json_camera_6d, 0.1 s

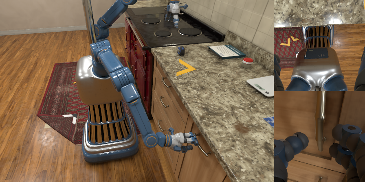R 272 266 887, 97 19 18, 26 -77 -58, 29, tips 0 -26 116, 15 25 117, -15 25 117. L 236 -461 1178, 1 80 61, 20 59 -78, 115, tips 0 72 116, 15 -71 117, -15 -71 117. Camera 1548, -1 -79 -61
{"right": {"position": [0.272, 0.266, 0.887], "rotation": [-0.031, -0.605, 0.796, 0.255, -0.775, -0.578], "gripper": 0.029, "thumb": [0.000, -0.026, 0.116], "index": [0.015, 0.025, 0.117], "middle": [-0.015, 0.025, 0.117]}, "left": {"position": [0.236, -0.461, 1.178], "rotation": [0.981, -0.124, 0.153, 0.196, 0.594, -0.780], "gripper": 0.115, "thumb": [0.000, 0.072, 0.116], "index": [0.015, -0.071, 0.117], "middle": [-0.015, -0.071, 0.117]}}

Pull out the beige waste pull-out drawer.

{"right": {"position": [0.300, 0.271, 0.892], "rotation": [-0.028, -0.604, 0.796, 0.257, -0.774, -0.579], "gripper": 0.025, "thumb": [0.000, -0.023, 0.114], "index": [0.015, 0.023, 0.116], "middle": [-0.015, 0.023, 0.116]}, "left": {"position": [0.236, -0.461, 1.177], "rotation": [0.981, -0.124, 0.153, 0.196, 0.594, -0.780], "gripper": 0.115, "thumb": [0.000, 0.072, 0.116], "index": [0.015, -0.071, 0.117], "middle": [-0.015, -0.071, 0.117]}}
